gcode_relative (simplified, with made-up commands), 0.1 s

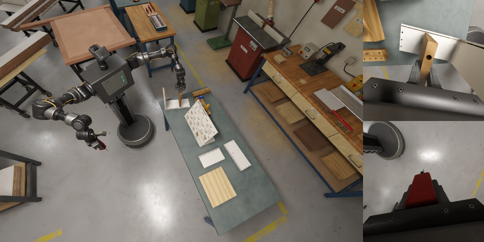R 505 -421 497, -1 1 -100, 99 -15 -1, 42. L 450 511 236, -1 0 -100, -64 -77 0, 16. Base. Camera 1166 -321 1575, -30 37 -88, 74 67 4

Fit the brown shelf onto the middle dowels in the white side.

T1 G91 G1 X0.0 Y0.0 Z0.0 A0.0 B0.0 C0.0 S32.3
T2 G91 G1 X0.0 Y0.0 Z0.0 A0.0 B0.0 C0.0 S30.7
